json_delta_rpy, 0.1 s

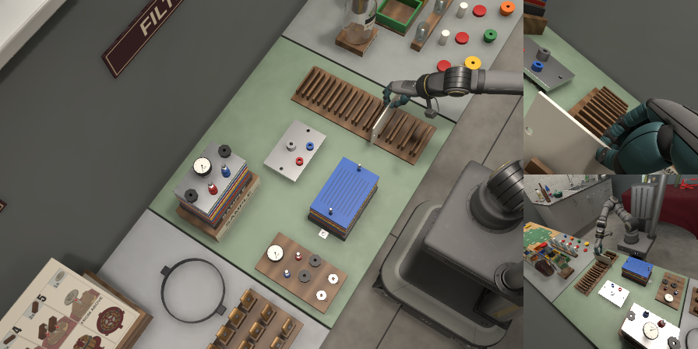R 431 -79 895, 14 17 -98, 99 -1 14, 0, tips 14 38 102, 18 50 105, 3 49 106. Base. Camera 220 682 2215, 28 -28 -92, -83 -56 -8

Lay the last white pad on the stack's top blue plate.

{"arm": {"position": {"x": 0.5, "y": 0.1, "z": 8.0}}}
